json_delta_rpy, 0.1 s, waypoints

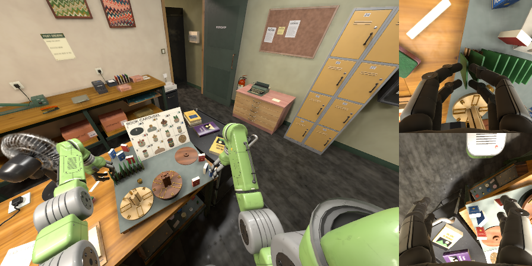R 468 -247 210, 0 0 -100, 0 100 0, 126, tips 18 -74 147, 18 74 147, -18 74 147, -18 -74 147. L 656 381 127, 10 -18 -98, 48 -85 21, 11, tips 18 14 146, 18 -14 147, -18 -14 146, -18 14 147. Base. Head -14 40. Camera 117 -19 797, 74 -18 -64, -24 -97 0

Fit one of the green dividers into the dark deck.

{"right": {"position": {"x": 0.1, "y": -0.1, "z": -0.1}, "rotation": {"roll": 0.0, "pitch": -0.1, "yaw": 0.0}}, "left": {"position": {"x": -0.1, "y": 0.1, "z": 0.7}, "thumb": {"thumb_x": 0.0, "thumb_y": 0.1, "thumb_z": 0.0}, "index": {"index_x": 0.0, "index_y": -0.7, "index_z": -0.1}, "middle": {"middle_x": 0.0, "middle_y": -0.6, "middle_z": 0.4}, "ring": {"ring_x": 0.0, "ring_y": 0.7, "ring_z": 0.2}}, "base": {"forward": 0.1, "left": 0.4, "turn_left": 0.0}}
